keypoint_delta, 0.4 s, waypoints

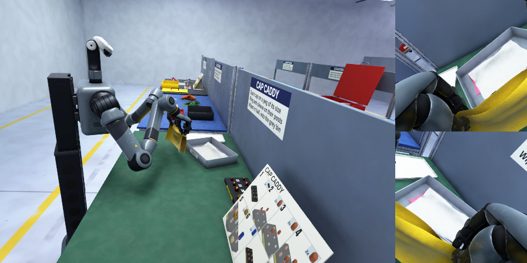R -55 468 1305, 3 100 2, 90 -4 43, 0, tips 18 40 122, 24 57 125, 6 54 125, -14 43 56. L -133 472 1473, 3 100 1, -90 3 -43, 0, tips 18 -41 121, 24 -58 124, 6 -53 123, -14 -43 57. Base. Camera 665, 2 33 94, 100 -6 0

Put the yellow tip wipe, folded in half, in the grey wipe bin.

R569539461497500496496501497t503523489i499484493m500485491r500500500 L567539460494499497494500498t503477489i499515494m500512494r500501501
